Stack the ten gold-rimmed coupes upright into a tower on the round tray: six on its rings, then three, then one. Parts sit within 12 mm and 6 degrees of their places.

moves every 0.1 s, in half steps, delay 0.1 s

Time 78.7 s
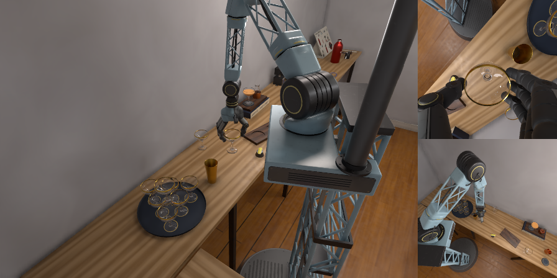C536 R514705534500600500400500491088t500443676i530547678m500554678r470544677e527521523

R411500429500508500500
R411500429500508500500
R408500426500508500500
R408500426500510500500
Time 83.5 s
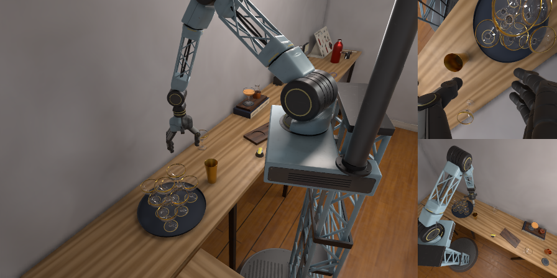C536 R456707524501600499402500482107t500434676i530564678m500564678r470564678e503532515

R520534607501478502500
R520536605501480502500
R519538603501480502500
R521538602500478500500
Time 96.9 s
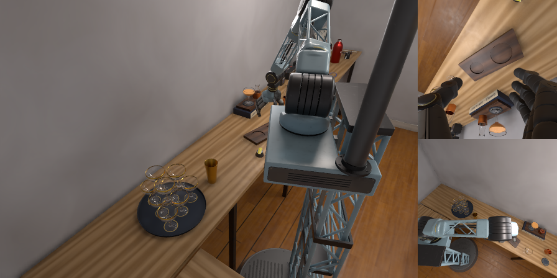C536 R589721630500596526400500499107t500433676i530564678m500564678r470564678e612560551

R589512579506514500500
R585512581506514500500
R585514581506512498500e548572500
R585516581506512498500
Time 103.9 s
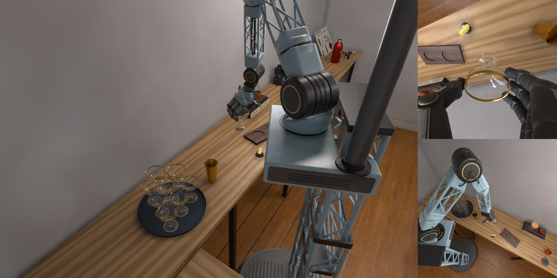C536 R528689564480594528418500443087t500443676i530545678m500554678r470546677e539511518

R418492416498482501500
R416492417500480500500
R415490415500480500500
R415490415500480500500
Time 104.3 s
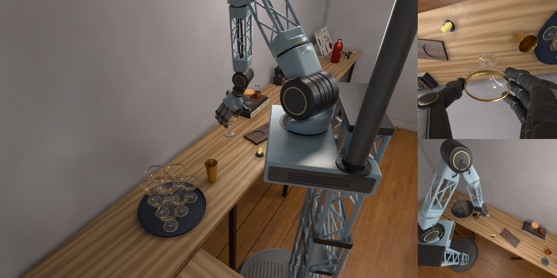C536 R513688549477594526425500433087t500443676i530545678m500554678r470546677e528509510

R417490415498480501500
R418490416498480501500
R418490416500482500500
R415490415500482500500
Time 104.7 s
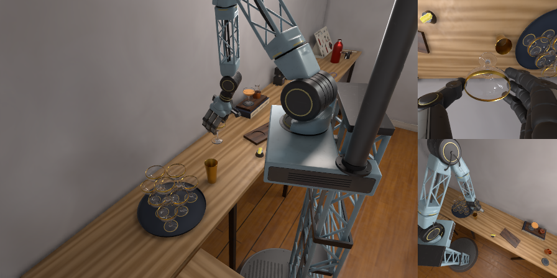C536 R496686532474594522435500424087t500443676i530545678m500554678r470546677e516507497

R415490413500480500500
R418490416498480501500e471492440
R420490418498480501500e474492441
R418490416498482501500e475494441
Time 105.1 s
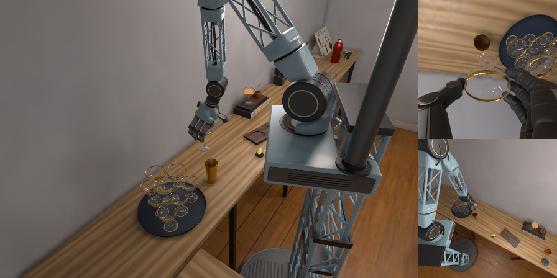C536 R477684512471594518447500415087t500443676i530545678m500554678r470546677e506505479

R415490415501480502500e477496438
R415490415501480502500e480498441
R416490417500480500500e480498443
R416490417498482501500e482498447
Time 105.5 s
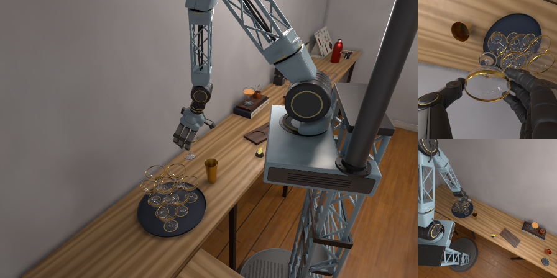C536 R462682497469594515458500409087t500443676i530545678m500554678r470546677e502504469

R416490417498480501500e483500451
R418490418500480500500e486502454
R423490421500482500500e486504460
R436492436499486502500e489504470
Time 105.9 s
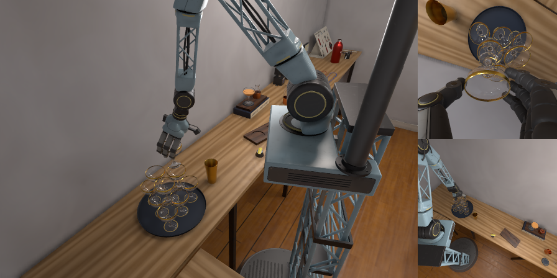C536 R443680478468594510472500404087t500443676i530545678m500554678r470546677e497505456

R452494454499490502500e492504480
R476496476e498502492
hold
R502498499500498500500
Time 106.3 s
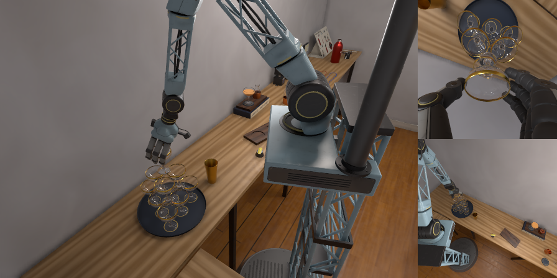C536 R436679471467594508476500403087t500443676i530545678m500554678r470546677e496505453

hold
R500500500
R498510501
R497522503
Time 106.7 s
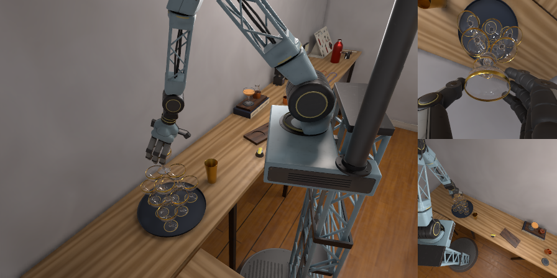C536 R436680471467594508477500403087t500443676i530545678m500554678r470546677e495506453

R496532501
R498534501
R500526500
R500518500t500508500m500491500r500498501
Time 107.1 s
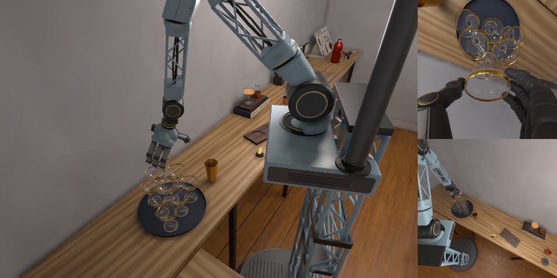C536 R436687472467594508477500403087t500443676i530545678m500554678r470546677e489511453

R500508500t500503500i500499500m500497500r500499500
R500506500t500499500i500501500m500501500r500500499
Rr500501500
Rt500499500i500502500m500501500r500501500
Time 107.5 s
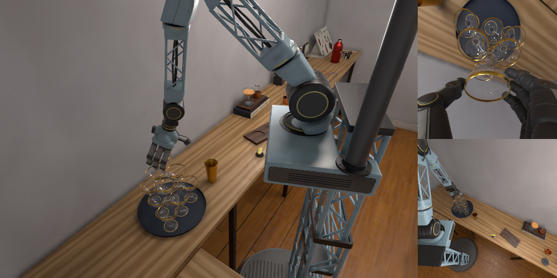C536 R435688472467594508477500403089t500442676i530545678m500555678r470547677e488512453

Rt500499500i500502500m500501500r500501500
Rt500497500i500504500m500503500r500503500
Rt500494500i500508500m500506500r500508500
Rt500491500i500514500m500509500r500514500
Rt500492500i500515500m500509500r500513500
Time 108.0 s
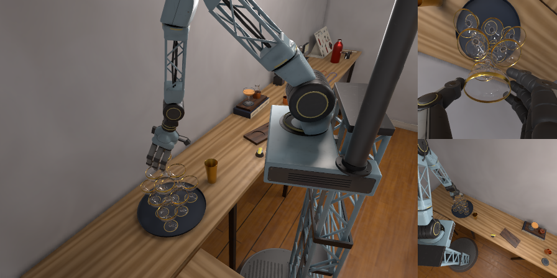C536 R436688472467594508477500403097t500438676i530552678m500559678r470553678e488512453

Rt500495500m500505500
Rt500499500m500501500
hold
R502500501
